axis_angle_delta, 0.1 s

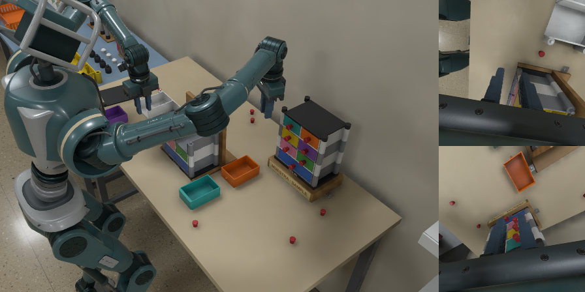R 544 -326 298, 0 0 -100, 32 95 0, 20. L 325 51 177, 1 0 -100, 100 -1 1, 26. Base. Camera -219 -1079 1088, 46 59 -66, 80 -60 2

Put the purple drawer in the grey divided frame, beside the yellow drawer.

right position: 0.0 0.0 0.0; rotation: 0.01 -0.14 0.99 0.2
left position: 0.0 0.0 0.0; rotation: 0.56 -0.81 -0.15 0.1
base: -1.6 -0.8 0.0
